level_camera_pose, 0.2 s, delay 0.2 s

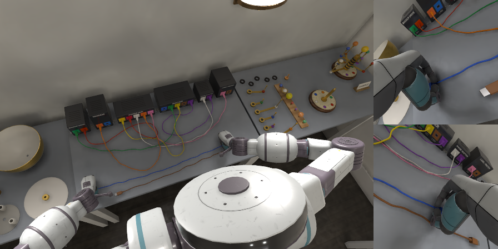R 310 1269 536, 12 99 -3, -30 6 95, 0, tips 24 46 133, 28 71 135, 9 54 93. L -402 1269 260, -7 99 -10, 43 -6 -90, 0, tips 24 -45 133, 28 -71 135, 9 -54 93. Base. Camera 1269, 6 88 47, 100 -7 0
R578817384512599497470506595000t500500500i500500500m500500500 L400817315493599490543494410000t500500500i500500500m500500500 B500500500

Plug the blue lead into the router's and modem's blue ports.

R578818384512599497470507595000t500505498i501493498m500500499 L400818315493599489543493410000t501497499i500504499m500500499
